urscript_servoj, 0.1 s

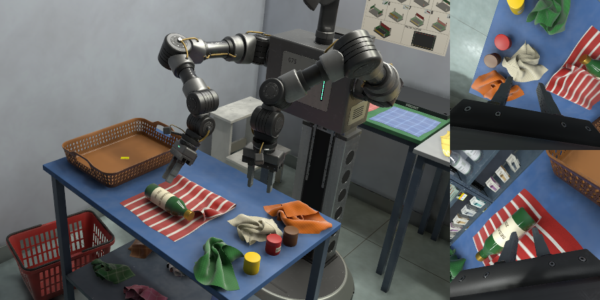R joints 97 17 -118 102 -64 -36 23, 626 -159 74, 61 -8 -79, -41 -88 -23, 30. L joints 123 11 -139 98 -45 28 -170, 553 164 167, 0 0 -100, 28 -96 0, 50. Torso joints 702. Base. Camera 1591 918 947, -67 -58 -47, -68 73 7
servoj([1.6991, 0.2942, -2.0611, 1.7719, -1.1129, -0.6238, 0.4001]) # right
rq_move(185) # right
servoj([2.1550, 0.1872, -2.4214, 1.7022, -0.7889, 0.4852, -2.9724]) # left
rq_move(139) # left
set_torso([0.702])
set_base([0.000, 0.000, 0.0000])

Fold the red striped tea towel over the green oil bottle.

servoj([1.6993, 0.3311, -2.0190, 1.7353, -1.1156, -0.5216, 0.4404]) # right
servoj([2.1153, 0.1436, -2.4094, 1.6392, -0.7890, 0.4940, -2.9462]) # left
set_base([0.000, 0.000, -0.0001])
